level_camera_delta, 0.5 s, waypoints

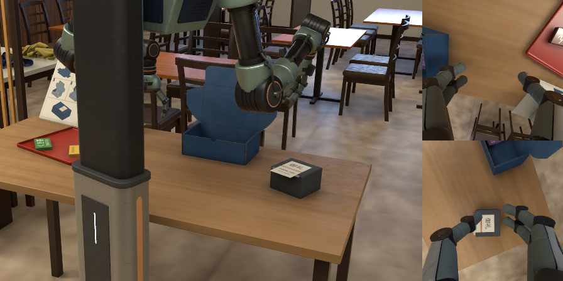R 248 429 1643, -22 93 28, 65 -8 75, 33, tips 0 -26 146, 12 25 147, -12 25 147. L -206 583 1943, 4 100 -1, -98 4 17, 84, tips 0 51 146, 12 -50 146, -12 -50 147. Base. Camera 715, 1 33 94, 100 -3 0

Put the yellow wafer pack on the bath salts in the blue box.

R499500500500500500501t500500500i500500500m500500500 L310529427509467513501t500500500i500500500m500500500 B500500500
